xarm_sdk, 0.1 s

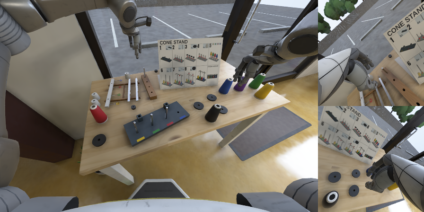R 520 -362 202, 0 0 -100, 98 -17 0, 16, tips 16 34 135, 26 67 136, 7 67 135, -11 43 72. L 747 104 233, 4 1 -100, -100 -6 -4, 47, tips 13 -20 134, 26 -82 136, 6 -83 135, -11 -43 71. Base. Camera 134 -3 476, 67 -1 -74, -2 -100 0
right.set_servo_cartesian([520.3, -362.2, 201.7, -179.9, 0.1, 79.9])
right.set_gripper_position(132)
right.move_thumb(15.9, 34.5, 134.6)
right.move_index(25.9, 66.9, 135.6)
right.move_middle(6.8, 66.6, 135.3)
right.move_ring(-10.8, 43.4, 71.7)
left.set_servo_cartesian([747.1, 103.7, 233.5, -177.6, 0.2, -86.5])
left.set_gripper_position(382)
left.move_thumb(13.5, -19.5, 133.9)
left.move_index(25.8, -82.2, 135.6)
left.move_middle(6.4, -82.6, 135.3)
left.move_ring(-10.7, -43.1, 71.5)
base.move(0.0, 0.0, 0.0)

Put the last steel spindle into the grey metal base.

right.set_servo_cartesian([520.5, -362.4, 201.4, -179.8, 0.0, 79.9])
right.set_gripper_position(130)
right.move_thumb(15.7, 34.2, 134.7)
right.move_middle(6.9, 66.6, 134.8)
right.move_ring(-10.8, 42.9, 71.3)
left.set_servo_cartesian([786.7, 95.7, 201.4, -176.7, -0.3, -90.5])
left.set_gripper_position(241)
left.move_thumb(14.5, -28.5, 133.9)
left.move_index(25.8, -71.2, 135.6)
left.move_middle(6.4, -71.6, 135.3)
left.move_ring(-10.8, -43.1, 71.8)
